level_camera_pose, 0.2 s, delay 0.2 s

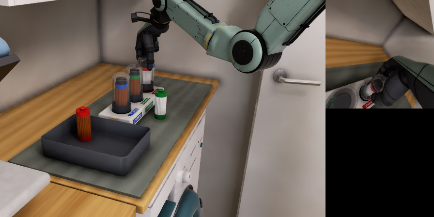R -46 322 1128, 0 100 0, -34 0 94, 50, tips 18 20 149, 31 89 150, 8 89 150, -14 50 71. Camera 474, 2 41 91, 100 -4 0
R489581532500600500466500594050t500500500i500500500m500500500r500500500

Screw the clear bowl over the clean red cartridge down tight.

R488581532500600500521500598034t503508499i500496499m500497499r500500498
